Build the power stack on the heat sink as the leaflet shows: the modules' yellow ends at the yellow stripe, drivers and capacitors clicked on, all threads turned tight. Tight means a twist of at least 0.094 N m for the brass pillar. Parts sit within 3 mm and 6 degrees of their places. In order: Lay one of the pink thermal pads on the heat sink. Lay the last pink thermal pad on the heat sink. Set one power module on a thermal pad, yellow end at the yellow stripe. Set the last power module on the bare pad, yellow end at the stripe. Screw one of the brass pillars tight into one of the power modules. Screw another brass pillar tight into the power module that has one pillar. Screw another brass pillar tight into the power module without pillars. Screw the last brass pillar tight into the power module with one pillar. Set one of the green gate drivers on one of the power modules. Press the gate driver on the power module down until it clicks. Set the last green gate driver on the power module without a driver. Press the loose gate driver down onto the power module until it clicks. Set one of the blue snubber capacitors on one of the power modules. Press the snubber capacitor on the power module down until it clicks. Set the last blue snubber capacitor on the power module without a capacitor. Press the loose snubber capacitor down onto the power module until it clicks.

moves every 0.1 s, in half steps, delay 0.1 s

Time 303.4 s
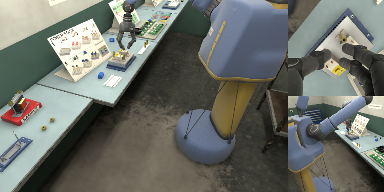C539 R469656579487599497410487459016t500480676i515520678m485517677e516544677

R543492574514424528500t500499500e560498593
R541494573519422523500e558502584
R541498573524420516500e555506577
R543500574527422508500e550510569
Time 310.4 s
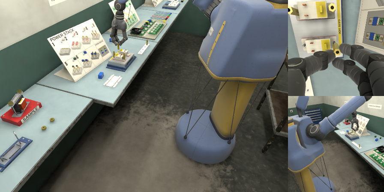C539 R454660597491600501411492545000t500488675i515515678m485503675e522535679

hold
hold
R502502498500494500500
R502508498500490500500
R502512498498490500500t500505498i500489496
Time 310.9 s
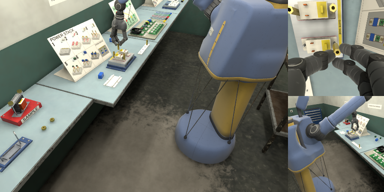C539 R454661597491600501410492543000t500488675i515515678m485503675e522535679

R502510498498490500500
hold
R502500498
hold
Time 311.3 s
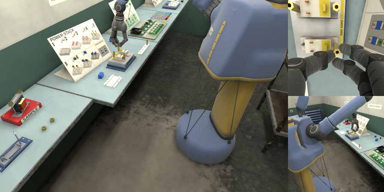C539 R454663597492600500408492538000t500488676i515514678m485503675e521536680

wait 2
R502500498
R504504499
R504506499
R502506498
R502506498
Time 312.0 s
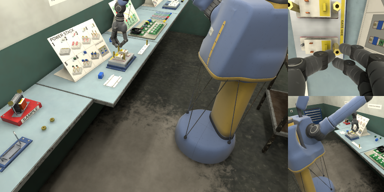C539 R454664597492600500408492538000t500488676i515514678m485503675e521537680

R502506498
R502506498
R502504498
R502502498
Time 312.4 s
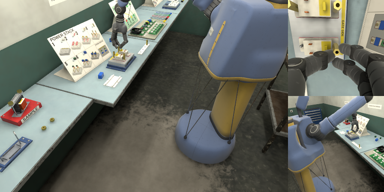C539 R454666597492600499408493538000t500487676i515514678m485503675e520538680

hold
R502498498
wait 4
R500498498
R502498498500510500500
R503500496498536498500
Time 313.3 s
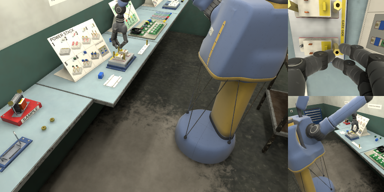C539 R454666597492600499408493538000t500487675i515514678m485503675e520538680

R503500494497564495500
R503500492495584495500
R503500492495596495500e485528504
R502500490495604495500e484528499
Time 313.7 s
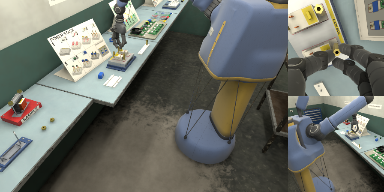C539 R455666597494600500430496571000t500487675i515514678m485503675e519542681

R500500490497606493500e482530497
R497500491497608493500e482534499
R495500491499608494500e482532499
R495500491501606496500e484532501
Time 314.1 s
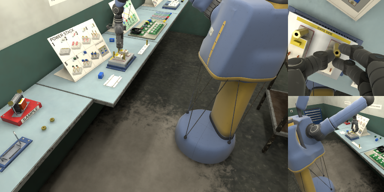C539 R455666595498600500497500600000t500487676i515514678m485503675e516547681

R495500493500604498500e486530502
R495500495500602500500
R493500495500604500500
R492500497500602500500e489528502
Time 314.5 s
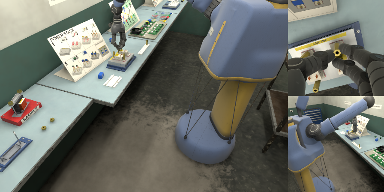C539 R454666594500600500572500569000t500487676i515514678m485503675e513552681

R492500497500602500500e491524503
R494500499500602500500i500488495e491524503
R494500499500602500500
R494500501500602500500
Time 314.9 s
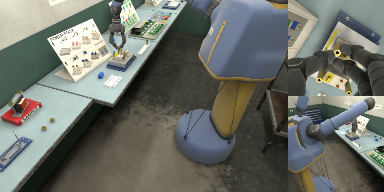C539 R453666594500600500599500512000t500488675i515514678m485503675e512556682

R493498503502602500500t500505499i500489496
R495500503502602500500e493522505
R497498504502602500500
R497500504500600500500e499512506
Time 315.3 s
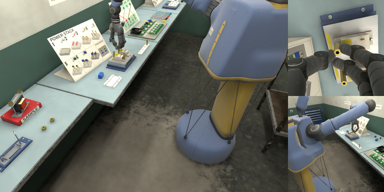C539 R452666594500600500582500443000t500488676i515515678m485503675e510561683

R499500504500596500500e504492501
R499498504500594502500
R501500504502598502500e499510506
R501500506500600500500
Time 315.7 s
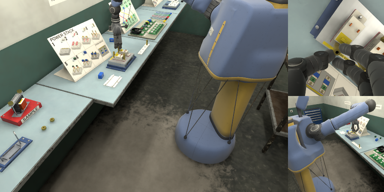C539 R451666595500600500517500401000t500488676i515514678m485503675e511561684

R501500504500596500500e502494500
R503500505500594500500e504486499
R506498503502596500500
R506500503500598500500e499518508
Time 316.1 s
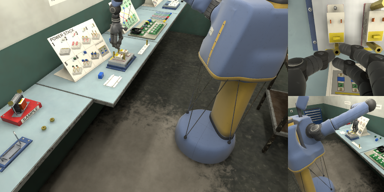C539 R452666597500600500450500414000t500487676i515514678m485503675e511560685

R506500501500600500500e501508506
R508498501500596500500e504488499
R508498499502590500500e502490498
R507498497502576500500e503484494
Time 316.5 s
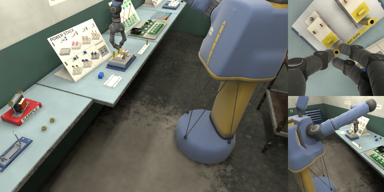C539 R453666597500600500406500467000t500487677i515513677m485503675e512560686

R505500497500560500500e507470491
R504498499500534500500
R502498498
R500500498500502500500
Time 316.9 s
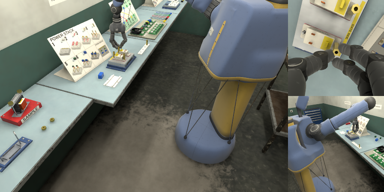C539 R453666597500600500400500501000t500486677i515513677m485503675e513555684

hold
hold
R502498498500496500500t500506497i500493497
R502496498500494500500t500502499i500497499
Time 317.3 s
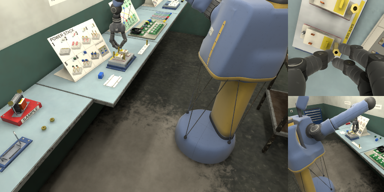C539 R453666597500600500400500502000t500486677i515513677m485503675e513555684

R500494498500490502500t500499500i500501500m500501500e502494498
R500492498500486502500t500498500i500502500m500502500
R500492498500476500500t500497500i500503500m500504500
R500494498500462500500t500496500i500504500m500505501
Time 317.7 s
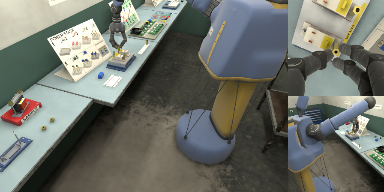C539 R453666597500600500400500496002t500484677i515514678m485504675e514554684

R498496498500436500500t500495500i500505500m500511502e500490490
R496498497500414500500t500497500i500502500m500511502
R497498495500402500500m500509502e502480486
R497496493500398502500
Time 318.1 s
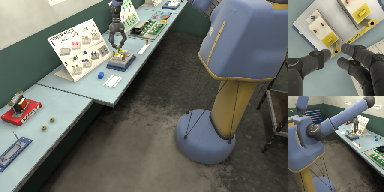C539 R452666597500600500415500447015t500479677i515519678m485515677e514551682

R497494493500398502500i500500501m500503501e502478484
R499498494500400500500
R499498494500400500500e503478482
R499498494500398500500
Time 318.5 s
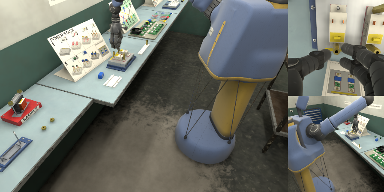C539 R451665596500600500464500407017t500479677i515519678m485518678e515546679

R501496492500396500500e503476480
R503496492500394500500e505476481
R504496490498394500500e505474481
R506498491498396500500e505478481
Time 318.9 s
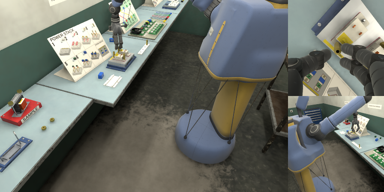C539 R451666595500600500546500411017t500479677i515519679m485519678e516540675

R505496493500394502500e507474481
R509498495500394502500e507476481
R509496495500394500500e507474479
R509496495500396500500e507474479
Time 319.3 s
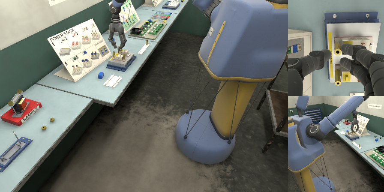C539 R452666594500600500595500468017t500479677i515519679m485519678e518534671

R509496497500396500500e509474479
R509496497498394500500e511474480
R508498499498394500500e512474478
R508496501500394502500e512472478
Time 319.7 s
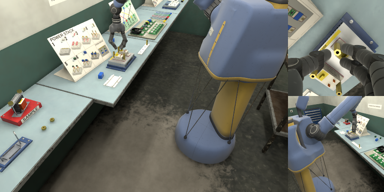C539 R453666594501600500591500542017t500479677i515519679m485519678e521528666

R508496501500394502500e510474475
R508496503500396500500e510474475
R505498505500400500500e507482483
R505498505498400500500e503494494
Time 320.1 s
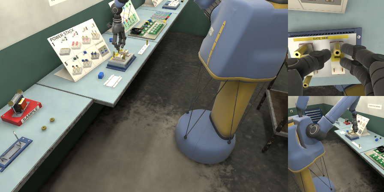C539 R454665595500600500537500593017t500479677i515519679m485519678e524521661

R503496505498402500500e499504504
R503496505500404500500e497508506
R502498502500406500500e495510507
R502500502500420500500e489520517
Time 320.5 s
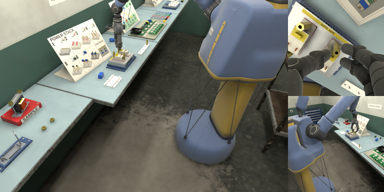C539 R455665596500600500468500595017t500479677i515519679m485519678e525519660

R502498502500438500500e485530528
R502498500500464500500
hold
hold
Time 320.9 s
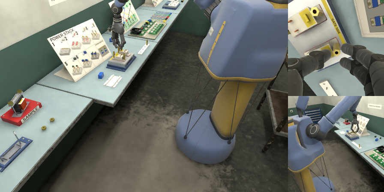C539 R454666596500600500435500576018t500479677i515519679m485519678e524523664

R502496498500504500500i500495499m500497500e490518513
R502496498500508500500i500494499m500495500e489526520
R502498500500508500500t500501500i500494500e487528520
R502498498500508500500i500499500m500495500e487526516
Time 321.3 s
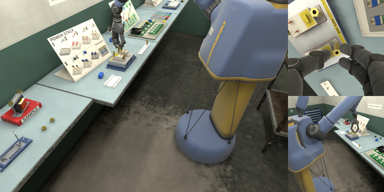C539 R455665596501600500437500578015t500479677i515516678m485516678e523525666

R503498496500510500500i500501500m500495500e487526516
R503498496502512500500m500495500e487528516
R502498498502514500500m500495500
R503498496500516500500t500503499i500497499m500499499
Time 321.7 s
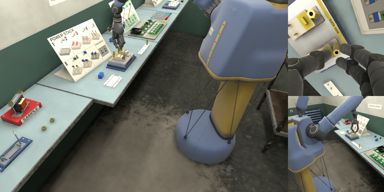C539 R455666596501600500444500583010t500480677i515515678m485510678e521529670

R503498496500520500500t500509497i500493498m500496498
R503498496500530500500t500516494i500488496m500491496
R503498494502556500500t500517492i500485494m500488494
R501496494502582502500t500510496i500490496m500495498e488526512
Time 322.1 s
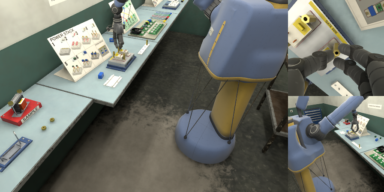C539 R455666596501600500461500592000t500486675i515513678m485503675e520532671

R501496494502598500500t500507497
R499496494500604500500t500509496i500488496m500499500e486532514
R499496494500604500500t500512495i500486495m500497499
R499496494502602500500t500514494i500485494m500495498
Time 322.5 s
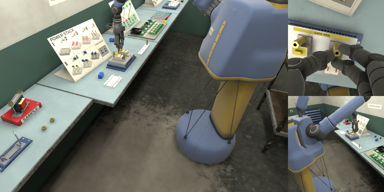C539 R454666595501600500529500596000t500486675i515513678m485501674e518537674

R497496493502602500500t500515493i500484493e487530508
R495496495502602500500t500515493m500495498
R497496495500602502500i500483493
R494496497500604502500e488532512
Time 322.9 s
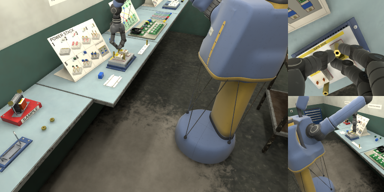C539 R454666594501600500581499559000t500487675i515513678m485499674e516542676

R496496499500606500500
R496496499502604500500e489528506
R496496499502604500500
R496496501500606500500e491528509
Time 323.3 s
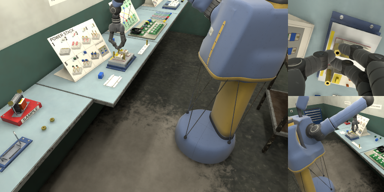C539 R452666594500600500598500478000t500488675i515513678m485499674e514548679

R496496501500606500500
R497496504500604500500
R497498504502602500500t500514494i500481492m500495498e494526511
R497496504502602500500
